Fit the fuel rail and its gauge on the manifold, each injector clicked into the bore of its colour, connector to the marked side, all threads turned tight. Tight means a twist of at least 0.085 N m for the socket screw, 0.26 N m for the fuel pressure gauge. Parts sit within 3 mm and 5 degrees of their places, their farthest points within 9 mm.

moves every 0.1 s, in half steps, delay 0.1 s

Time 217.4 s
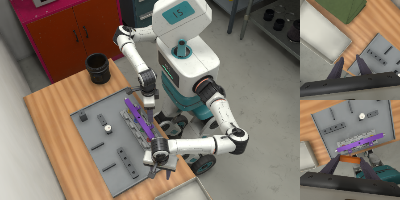C555 R489809447500600500504500600078e460747516 L501818372500600500403500524050e573765385

R500502500500608500500e523470508
R500502500500608500500
R500502500501608502500
R500502500501608502500e510490501
R500502500500610500500e500500500
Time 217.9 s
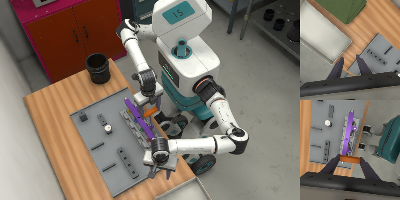C555 R489809447500600500588500548078e466740518 L501818372500600500403500524050e573765385

R500502500500610500500e498500501
R500502500500608500500e499502498
R500502500501608502500e499502498
R500502500500608500500e500502500
R500502500500608500500e500502500
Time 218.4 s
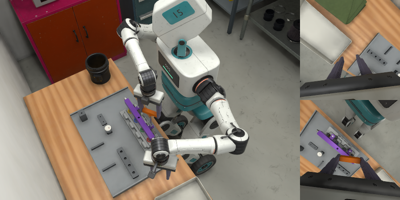C555 R489809447500600500586500448078e466740518 L501818372500600500403500524050e573765385

R500502500500608500500e499502498
R500502500500608500500e499500498
R500502500500610500500e499502498
R500502500500610500500e498504497
R500502500500608500500e499502498
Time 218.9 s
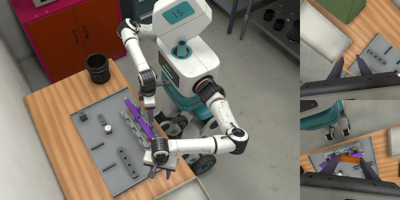C555 R489809447500600500510500400078e466740518 L501818372500600500403500524050e573765385

R500502500500600500500e504496500
R500502500500564500500
hold
hold
hold
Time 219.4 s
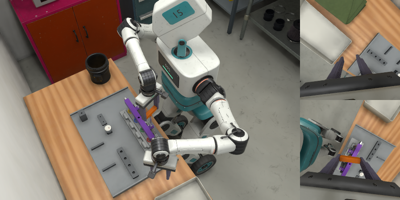C555 R489809447500600500435500424078e466739519 L501818372500600500403500524050e573765385

R500492500500494500500
R500486500500482500500
R500488500500446500500
R500496500502412499500
R499498498500398500500
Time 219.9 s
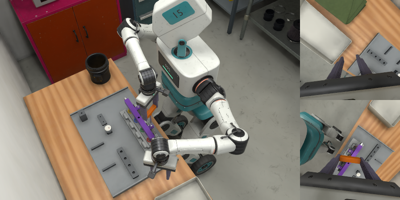C555 R489807447500600500451500413078e466740518 L501818372500600500403500524050e573765385

R499500498500394500500
R498500501500394500500
R500500500500394500500
R500500500500394500500
R500500500500394500500
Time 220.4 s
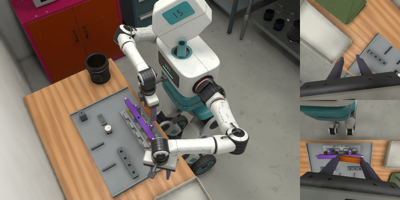C555 R489807447500600500547500412078e461747516 L501818372500600500403500524050e573765385

R500500500500394500500
R500500500500394500500
R500500500500394500500
R500500500500394500500e493514495
R500500500500394500500e498500501
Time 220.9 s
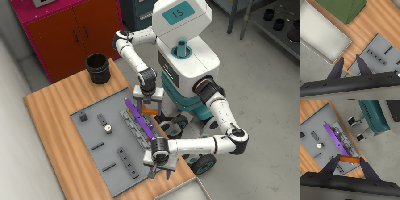C555 R489807447500600500600500493078e458753513 L501818372500600500403500524050e573765385

R500500500500394500500
R500500500500394500500e500502500
R500500500502394499500e501498502
R500500500500396500500e500500500
R500500500500394500500e501496502
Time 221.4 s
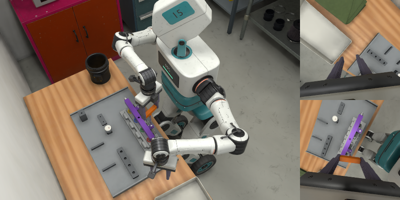C555 R489807447500600500559500581078e457754513 L501818372500600500403500524050e573765385

R499500498500394500500
R500500500502394499500e503496501
R502500499502394499500
R502498499500394500500e499504498
R500500500500394500500e501496502
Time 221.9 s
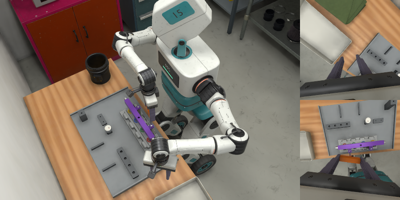C555 R489807447500600500463500593078e457754513 L501818372500600500403500524050e573765385

R498500501500394500500
R500500500500394500500e501496502
R500500500500402500500
R500500500500438500500
hold
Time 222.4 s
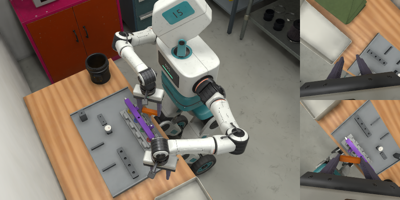C555 R489807447500600500402500520078e457754513 L501818372500600500403500524050e573765385

hold
R500498500500500500500
hold
hold
R500504500
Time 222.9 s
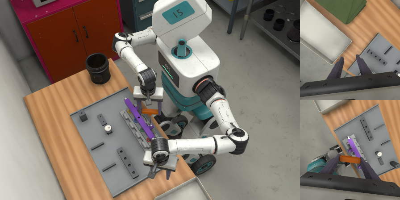C555 R489807447500600500401500510078e457755513 L501818372500600500403500524050e573765385

R500510500
R500512500
R500510500500508500500e500496504
R500506500500544500500
R500502500500584500500
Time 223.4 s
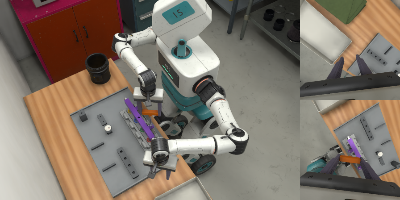C555 R489809447500600500401500513078e457755513 L501818372500600500403500524050e573765385

R500502500500604500500
R500502500500608500500
R500502500500606500500e512472509
R500502500500606500500
R500502500501608502500
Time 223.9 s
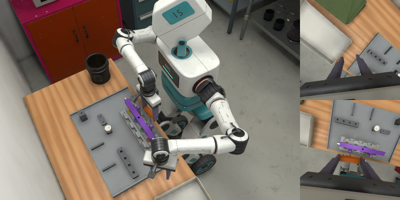C555 R489809447501600500450500587078e459750515 L501818372500600500403500524050e573765385

R500502500501608502500
R500502500500606500500
R501502502498606501500e519472510
R500502500500608500500
R500502500500608500500
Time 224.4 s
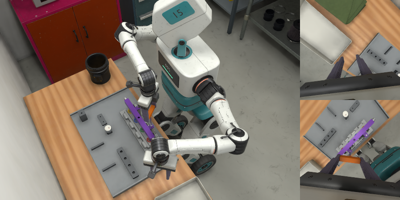C555 R489809447500600500548500588078e463743517 L501818372500600500403500524050e573765385

R500502500500606500500e513486502
R502502499501606502500e504496500
R500502500501606502500e499502498
R500502500500608500500e497504499
R500502500500608500500e497502499
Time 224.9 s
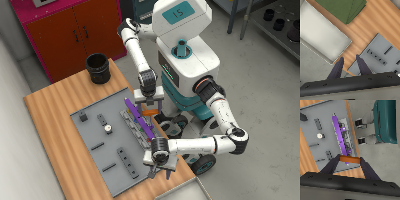C555 R489809447500600500600500505078e466740518 L501818372500600500403500524050e573765385

R500502500500606500500e503498501
R500502500500606500500e500500500
R500502500500608500500e496506497
R500502500500608500500e499502498
R500502500500606500500e499502498
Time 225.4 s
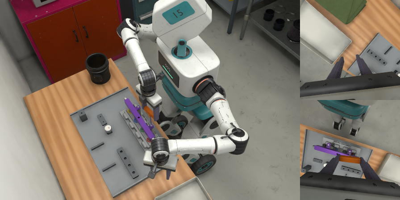C555 R489809447500600500556500417078e466740518 L501818372500600500403500524050e573765385

R500502500500606500500e496504497
R500502500500608500500e499500498
R500502500500608500500e499502498
R500502500500600500500e498504497
R500502500500562500500
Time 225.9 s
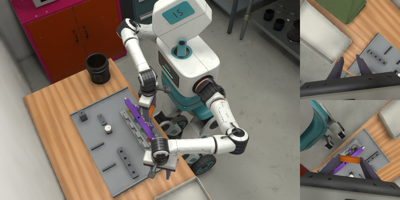C555 R489809447500600500458500409078e466740518 L501818372500600500403500524050e573765385

hold
hold
hold
R500494500502494499500
R500486500502480499500
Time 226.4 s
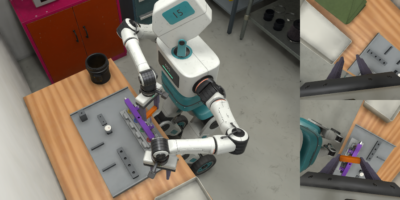C555 R489809447500600500435500424078e466740518 L501818372500600500403500524050e573765385

R500488500500446500500
R500496500500412500500
R500498500500398500500
R500500500500394500500
R500500500500394500500
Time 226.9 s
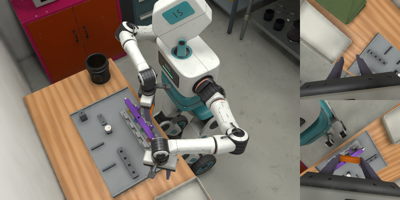C555 R489807447500600500488500401078e463744517 L501818372500600500403500524050e573765385

R500500500500394500500
R500500500500394500500
R500500500500394500500
R500500500500394500500
R500500500500394500500
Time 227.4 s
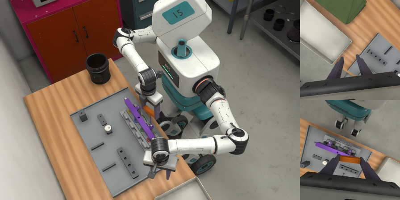C555 R489807447500600500578500437078e459750515 L501818372500600500403500524050e573765385

R500500500500394500500
R500500500500394500500e496510497
R500500500500394500500e500500500
R500500500500396500500e498500501
R499500498502394499500e501496502
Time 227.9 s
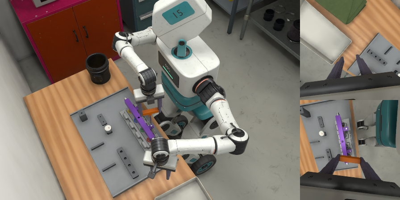C555 R489807447500600500594500533078e457754513 L501818372500600500403500524050e573765385

R499500498502394499500
R502500499500394500500e501498502
R500500500500394500500
R500498500500394500500e499504498
R500500500500394500500e501496502
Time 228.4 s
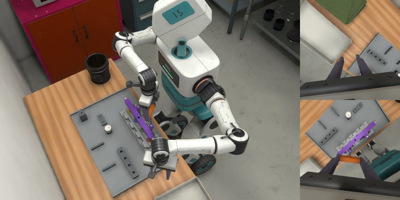C555 R489807447500600500523500597078e457755513 L501818372500600500403500524050e573765385

R500500500500394500500
R500500500502394499500e501496502
R500500500502394499500
R500500500500394500500e500502500
R500502500500394500500e502496503
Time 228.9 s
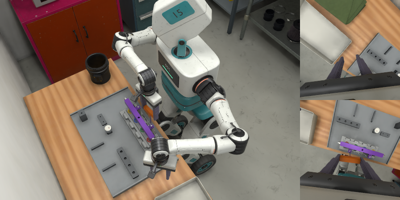C555 R489807447500600500429500571078e457755513 L501818372500600500403500524050e573765385

R500498500500402500500
R502498499500438500500
hold
hold
R498500501500500500500
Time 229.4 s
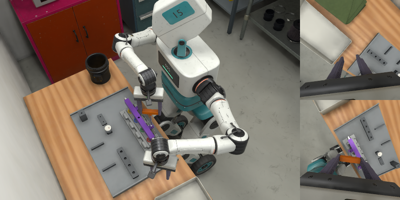C555 R489807447500600500401500511078e457755512 L501818372500600500403500524050e573765385

hold
hold
R500504500
R500508500
R500510500
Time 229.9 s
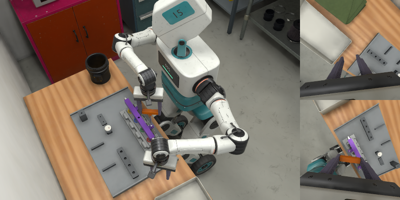C555 R489808447500600500401500510078e457756513 L501818372500600500403500524050e573765385

R500510500500506500500
R500506500500544500500
R500502500500586500500e506478510
R500502500500604500500
R500502500500606500500
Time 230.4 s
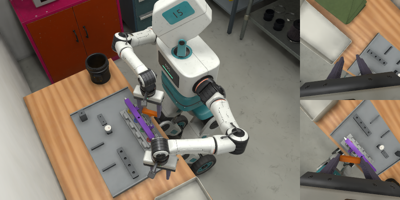C555 R489809447500600500410500543078e457754513 L501818372500600500403500524050e573765385

R500502500500608500500
R500502500500608500500
R500502500500606500500
R500502500501606502500e517472509
R500502500501608502500
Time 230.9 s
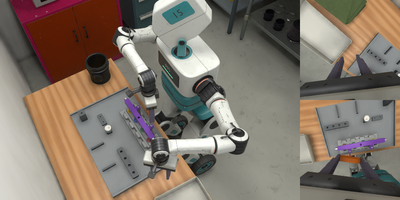C555 R489809447500600500489500599078e460748516 L501818372500600500403500524050e573765385

R500502500500608500500
R500502500500606500500
R500502500501606502500e525470509
R502502499501608502500e520478507
R501502502499608503500e506494503
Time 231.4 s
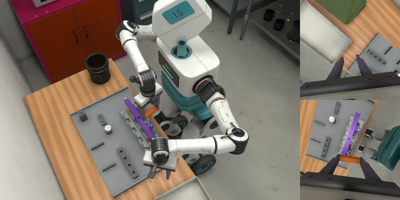C555 R489809447501600500579499561078e465741518 L501818372500600500403500524050e573765385

R500502500500606500500e498502501
R500502500500606500500e497502499
R500502500500606500500e502498499
R500502500500606500500e500500500
R500502500500608500500e496504497
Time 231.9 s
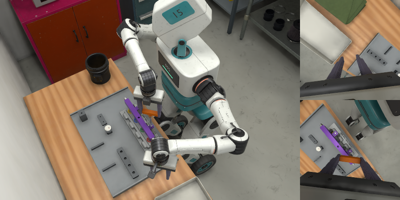C555 R489809447500600500597500474078e466740518 L501818372500600500403500524050e573765385

R500502500500608500500e501502497
R500502500500606500500e499502498
R500502500500606500500e496506497
R500502500500608500500e501502497
R500502500500608500500e499502498
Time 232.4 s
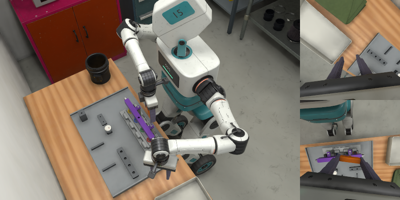C555 R489809447500600500519500402078e465740518 L501818372500600500403500524050e573765385

R500502500500606500500e501498497
R500502500500598500500e501500497
R500502500500562500500
R500502500500522500500
hold
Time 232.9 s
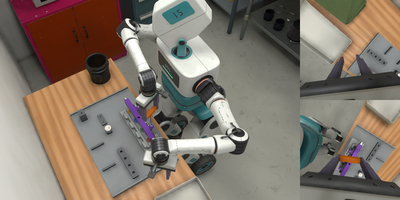C555 R489809447500600500436500423078e466740518 L501818372500600500403500524050e573765385

hold
R500494500500492500500
R500486500500480500500
R500486500502446499500
R500494500500412500500
